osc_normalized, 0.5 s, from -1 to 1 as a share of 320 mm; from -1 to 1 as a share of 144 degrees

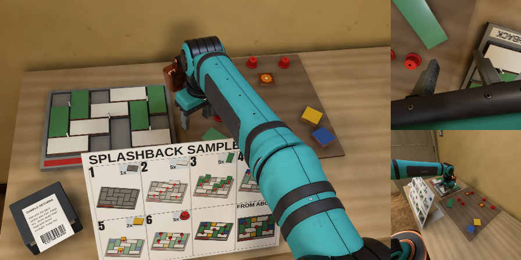R 675 -12 97, 0 1 -100, -32 95 0, 57. Base. Camera 111 231 884, 54 -24 -81, -32 -95 6

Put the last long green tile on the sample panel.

[-0.108, -0.153, -0.086, 0.001, 0.003, 0.073, -0.04, 0.000, 0.000, 0.000]
